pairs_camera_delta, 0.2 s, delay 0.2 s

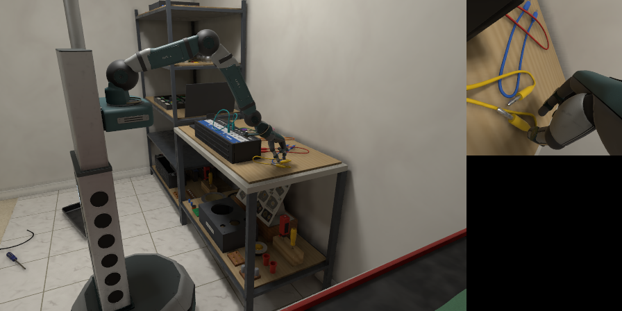R 219 11 1407, 27 96 6, 79 -25 57, 12, tips 15 28 125, 15 66 126, 6 44 75. Base. Camera 1339, 0 -94 -35

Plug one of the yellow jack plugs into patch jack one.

position x=-1 y=+17 z=-2 rotation rx=-3.7 ry=-3.5 rz=+0.4 grip=+1 thumb thumb_x=+0 thumb_y=+0 thumb_z=+0 index index_x=+0 index_y=+1 index_z=+0 middle middle_x=+0 middle_y=+0 middle_z=-1 | base forward=+0 left=+0 turn_left=+0.0
